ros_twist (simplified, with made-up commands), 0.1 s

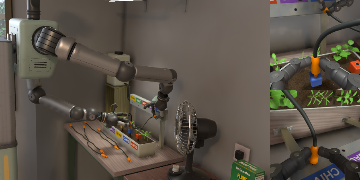R 696 -178 207, 12 51 -85, -12 86 49, 7, tips 0 -14 144, 23 79 145, 0 11 144, -23 84 143. L 565 -109 155, 93 -25 -26, -28 -96 -9, 7, tips 0 14 144, 23 -78 145, 0 -11 144, -23 -78 145. Base. Camera -318 -1597 751, 51 83 -22, 86 -51 5

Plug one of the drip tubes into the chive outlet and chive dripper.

right_twist: {linear: {x: 0.000, y: 0.000, z: 0.000}, angular: {x: 0.00, y: 0.00, z: 0.00}}
right_gripper: {position: 0.000}
right_thumb: {thumb_x: 0.000, thumb_y: 0.000, thumb_z: 0.000}
right_index: {index_x: 0.000, index_y: 0.000, index_z: 0.000}
right_middle: {middle_x: 0.000, middle_y: 0.000, middle_z: 0.000}
right_ring: {ring_x: 0.000, ring_y: 0.000, ring_z: 0.000}
left_twist: {linear: {x: 0.000, y: 0.000, z: 0.000}, angular: {x: 0.00, y: 0.00, z: 0.00}}
left_gripper: {position: 0.000}
left_thumb: {thumb_x: 0.000, thumb_y: 0.000, thumb_z: 0.000}
left_index: {index_x: 0.000, index_y: 0.000, index_z: 0.000}
left_middle: {middle_x: 0.000, middle_y: 0.000, middle_z: 0.000}
left_ring: {ring_x: 0.000, ring_y: 0.000, ring_z: 0.000}
cmd_vel: {linear: {x: 0.000, y: 0.000}, angular: {z: 0.00}}
